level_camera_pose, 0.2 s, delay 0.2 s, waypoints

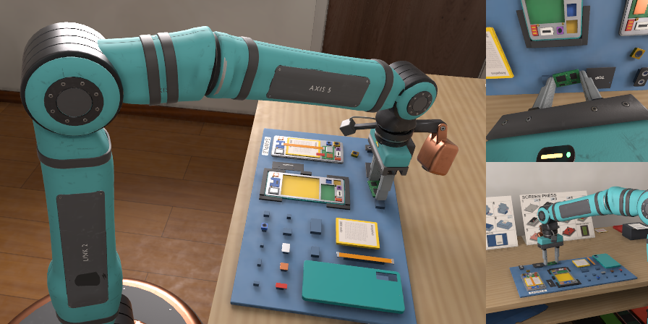R 292 637 702, -1 100 0, -4 0 100, 47. Camera 666, 1 64 77, 100 -2 0
R573659426499600500496500600047

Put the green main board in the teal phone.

R573657426500600500496500600044
